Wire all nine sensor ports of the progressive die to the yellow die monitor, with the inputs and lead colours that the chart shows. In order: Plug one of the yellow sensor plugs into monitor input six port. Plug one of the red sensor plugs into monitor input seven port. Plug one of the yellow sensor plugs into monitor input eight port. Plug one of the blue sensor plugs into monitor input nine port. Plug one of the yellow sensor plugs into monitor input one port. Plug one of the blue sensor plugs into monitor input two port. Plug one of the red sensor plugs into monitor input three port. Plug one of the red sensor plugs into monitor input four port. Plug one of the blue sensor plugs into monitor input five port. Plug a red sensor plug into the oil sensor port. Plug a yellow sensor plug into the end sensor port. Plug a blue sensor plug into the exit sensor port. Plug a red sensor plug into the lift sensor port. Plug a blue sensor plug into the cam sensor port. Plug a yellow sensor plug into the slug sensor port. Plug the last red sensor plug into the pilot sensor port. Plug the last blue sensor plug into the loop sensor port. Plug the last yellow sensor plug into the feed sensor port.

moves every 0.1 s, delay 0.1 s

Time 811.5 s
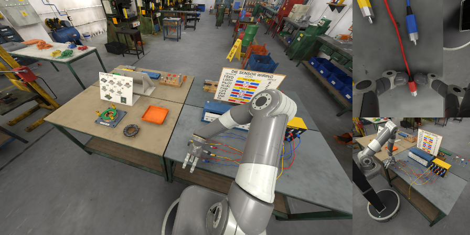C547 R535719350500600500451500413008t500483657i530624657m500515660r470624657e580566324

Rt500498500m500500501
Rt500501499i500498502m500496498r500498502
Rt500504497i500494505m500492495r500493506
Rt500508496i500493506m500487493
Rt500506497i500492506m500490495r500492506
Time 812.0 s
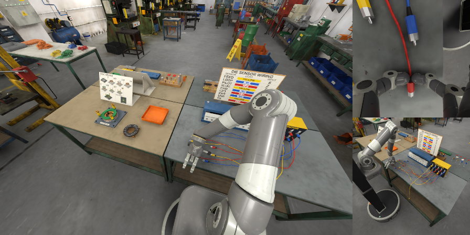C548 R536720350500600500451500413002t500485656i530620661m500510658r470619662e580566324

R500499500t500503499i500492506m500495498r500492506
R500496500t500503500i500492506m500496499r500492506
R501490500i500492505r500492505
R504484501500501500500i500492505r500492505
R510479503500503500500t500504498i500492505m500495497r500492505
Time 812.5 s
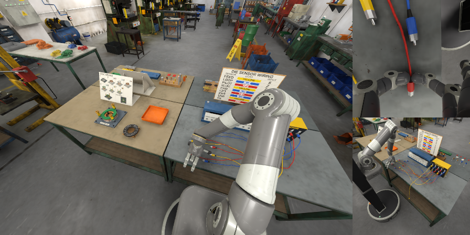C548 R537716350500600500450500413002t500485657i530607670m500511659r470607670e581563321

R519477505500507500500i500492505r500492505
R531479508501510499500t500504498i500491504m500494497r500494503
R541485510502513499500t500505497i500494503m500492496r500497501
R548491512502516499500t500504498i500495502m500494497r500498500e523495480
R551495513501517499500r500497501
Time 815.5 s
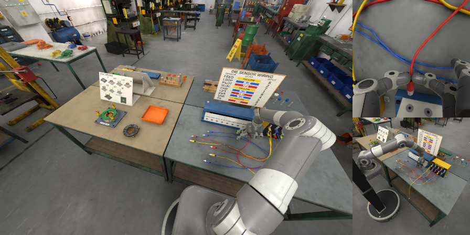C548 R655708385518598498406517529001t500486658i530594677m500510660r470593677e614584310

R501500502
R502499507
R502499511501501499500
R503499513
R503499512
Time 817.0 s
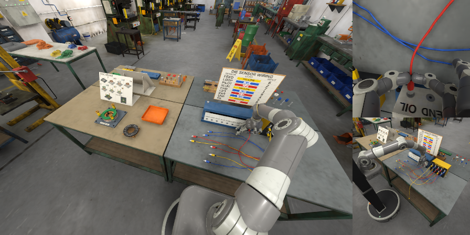C547 R658707396518598500406517530000t500487658i530601673m500510660r470601673e612592316

R502498509t500504498m500494497r500507496
R502498510m500493496
Rt500505498m500492496
R501498504i500499500
R500499502t500506497i500498501m500491495r500499501
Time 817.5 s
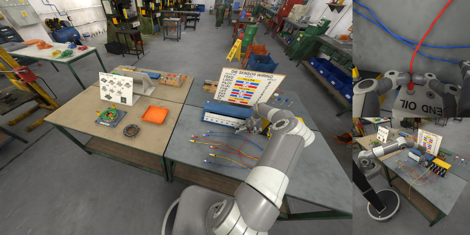C547 R658706398518598500406517531000t500487658i530607670m500510660r470608669e612593317

R499499499m500490494r500497502
R499499498i500497502m500489494r500496502
R499500498t500507496i500496502m500488493r500496502
R500500497t500506496i500494503m500490494r500494503
Rt500507496i500494503m500488493r500494503
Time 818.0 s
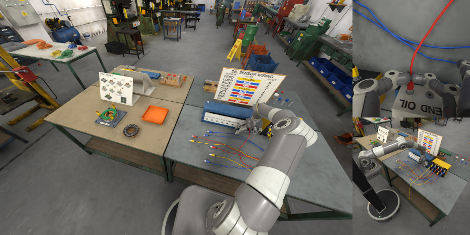C548 R658706397518598500406518530000t500487658i530602672m500510660r470602672e612592316

Rt500508495i500494503m500487492r500494503
Rt500509495m500486492r500495502
Rt500507496i500500501m500488493r500500501
Rt500501498i500512494m500496496r500512493
Rt500494500i500520488m500506499r500520488
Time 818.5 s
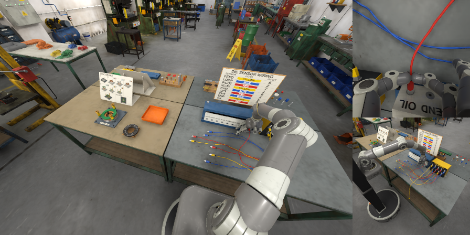C548 R658706397518598500406518530000t500487658i530601674m500510660r470600674e612592316

Rt500491501i500519488m500509500r500521486
Rt500491501i500515488m500510501r500515489
R499500501t500495500i500510492m500506501r500510492
hold
Rm500500501
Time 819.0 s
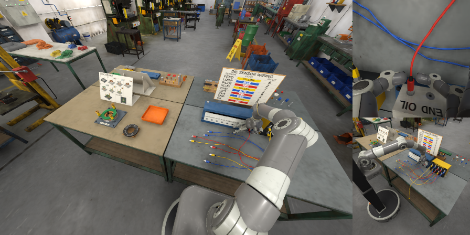C548 R658706397518598500406518530018t500478658i530625657m500520660r470625657e612592316

R500498499m500499500
R499496497
R498492494t500501500e504492493
R496486489499500502500
R492482485498499504500
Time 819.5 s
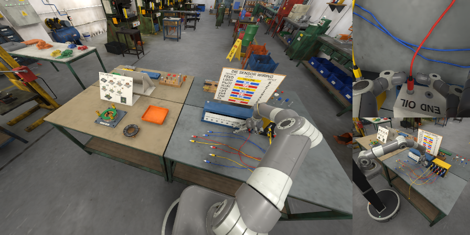C548 R657703394517598499406517530017t500478658i530625657m500519660r470625657e613588313

R486481482498496504500
R477486479498493504500
R469491478498489504500
R463497478498486504500
R458501479499484503500
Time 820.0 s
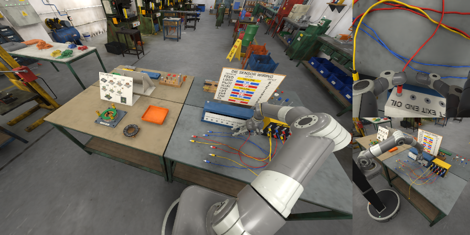C548 R642696383511599499402511513017t500479657i530625657m500519660r470625657e613573304

R456504479499483503500
R455504480499482503500
R456504480499483503500
R456504480500483503500e497487490
R456505479499483502500e497488491
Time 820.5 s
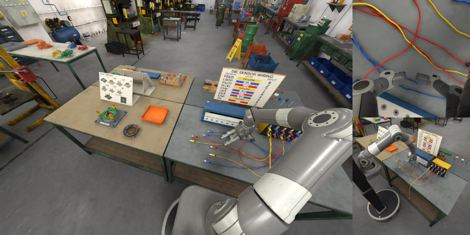C548 R618699372507600501402507480017t500479657i530625657m500519660r470625657e610563298

R455505480499482502500
R455504481499482503500
R455504480499483503500
R456504479499483502500
R455505480498482502500
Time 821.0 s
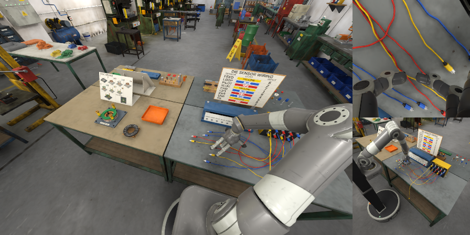C547 R593701361503600502414504448017t500479657i530625657m500519660r470625657e605557297

R459504482498484502500
R465503484499486502500
R473502487499489502500
R482502492499493501500
R490501496499497501500
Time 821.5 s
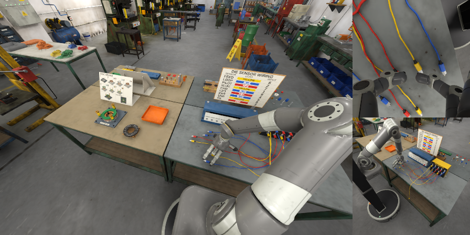C547 R576703353501600500429501429017t500479657i530625657m500519660r470625657e601555299

hold
hold
R500500500500500500500
hold
hold
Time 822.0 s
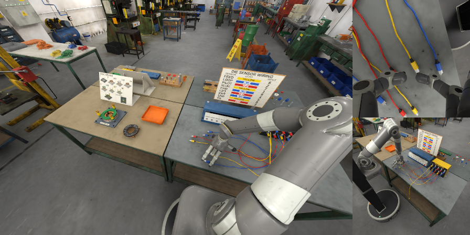C548 R574703353500600500430500429017t500479657i530625657m500519660r470625657e600555299

R502507498500499500500t500498500m500502500
R504514496
R504522495
R505528494e507517512
R504527495500499500500
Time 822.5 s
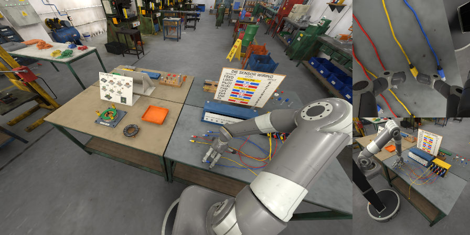C548 R576712350500600500430500428021t500477658i530625657m500521660r470625657e603560304

R502523497
R501515499501500500500
R500509500
R500504500
hold
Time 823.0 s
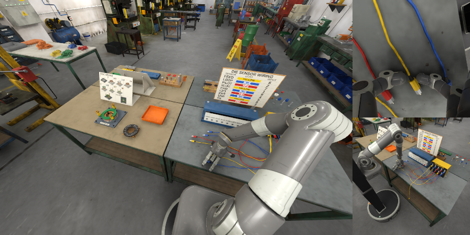C547 R577719350500600500431500428020t500477657i530625657m500520659r470625657e603565308

Rt500499501m500501501
hold
Rt500504501m500497501
Rm500496501
Rt500504501
Rt500503501m500496501
Rt500503501m500496501
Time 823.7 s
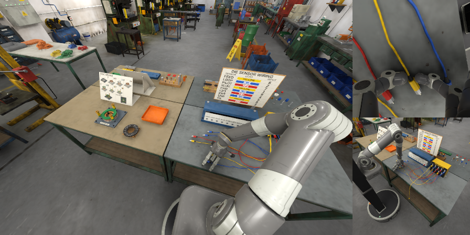C547 R577719350500600500431500428012t500481657i530625657m500517659r470625657e603565308

Rm500496501
Rt500503500m500496500
Rt500504500m500496500
Rm500496501
Rt500499501m500501501
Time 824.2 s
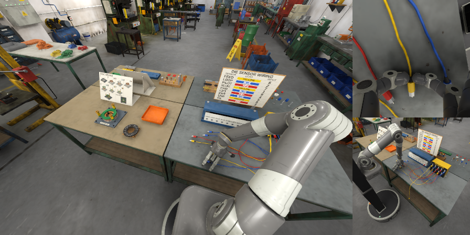C547 R577719350500600501431500428004t500485657i530625657m500511659r470625657e603565308

Rt500502499i500498501m500495498r500498502
Rt500506497i500494505m500490495r500494505
Rt500508496i500491507m500486493r500492507
R500499500i500492507r500493506
R501496501t500508496i500491507r500492506
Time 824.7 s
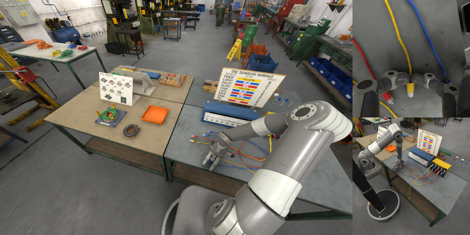C547 R577719349499600499431499428000t500485657i530617663m500509659r470620661e604565307

R503489503i500492506r500491507
R506482503501502499500i500493505m500487493r500492506
R512478506501506499500t500507497i500495503m500489494r500492505
R518477511501509499500t500504498i500496502m500493497r500495503
R525481516502512499500t500504499i500496503m500494498
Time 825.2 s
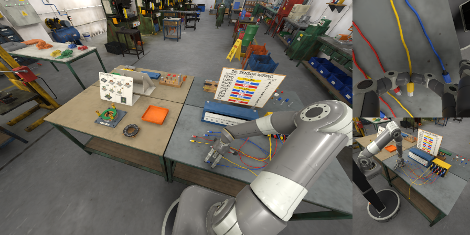C547 R582710353501600501425501434001t500485657i530607670m500509659r470607671e604559301

R531486519502515499500i500494503m500494497r500495503
R535491521502517498500t500505498i500496502m500492496
R537495522502517498500t500507497i500502499m500491495
R537496522502517498500t500507496m500489494
R537496522501518497500t500508496m500488493
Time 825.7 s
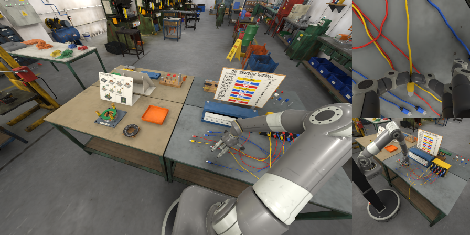C548 R601705364504600504408506460000t500486658i530603673m500510660r470602673e607560298

R537496522501518497500t500509495m500486492r500499500e505509505
R536496523502518497500e505510506
R537496522502518497500r500498501e503511508
R536496522501517496500r500497501e501512510
R536496523501517496500e501513512
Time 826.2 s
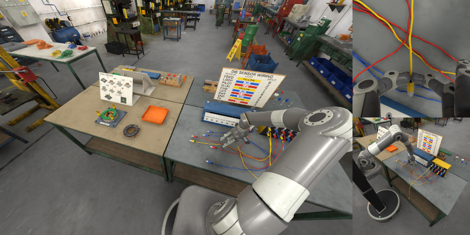C547 R621703376511599503401511494000t500486658i530606672m500509660r470600674e609566302

R536496523501517497500r500497501
R536498522500517497500r500496501
R533500522500516497500
R528503521500513497500
R522508519501509497500
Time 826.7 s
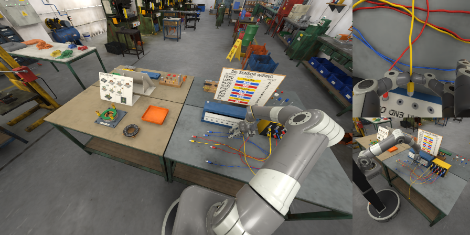C548 R640702388516599498404515524000t500486658i530606672m500509660r470594676e610577311

R515512516501505498500
R508513513500502499500
R504511508500501499500t500508496m500488493
R502508505t500505497i500501499m500492496r500499501
Rt500504498m500493497r500500501
